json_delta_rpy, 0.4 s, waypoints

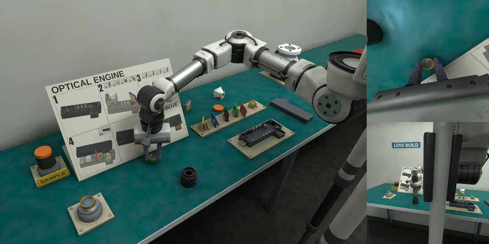R 683 236 30, 0 0 -100, 74 67 0, 29. Base. Camera 259 722 657, 43 -67 -60, -82 -57 5

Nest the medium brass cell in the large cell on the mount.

{"arm": {"position": {"x": 4.8, "y": 142.1, "z": 45.1}, "rotation": {"roll": -0.2, "pitch": 0.0, "yaw": -21.5}, "grip": 0.22}, "base": {"forward": -0.1, "left": -0.2, "turn_left": 0.0}}
